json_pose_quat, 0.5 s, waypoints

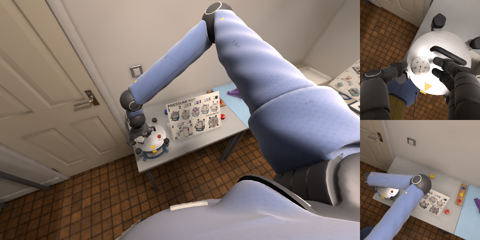R 626 63 197, 25 13 -96, 47 -88 1, 61, tips 0 -42 177, 15 41 178, -15 41 178. Base. Head -19 50. Camera 131 -28 907, 60 -21 -77, -33 -95 0
{"arm": {"position": [0.626, 0.063, 0.197], "rotation": [0.031, -0.960, -0.242, -0.139], "gripper": 0.061, "thumb": [0.000, -0.042, 0.177], "index": [0.015, 0.041, 0.178], "middle": [-0.015, 0.041, 0.178]}, "base": [0.000, 0.000, 0.000], "head": [-0.331, 0.878]}

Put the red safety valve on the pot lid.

{"arm": {"position": [0.693, 0.024, 0.251], "rotation": [0.036, -0.955, -0.226, -0.191], "gripper": 0.040, "thumb": [0.000, -0.028, 0.175], "index": [0.015, 0.028, 0.177], "middle": [-0.015, 0.029, 0.177]}, "head": [-0.330, 0.878]}
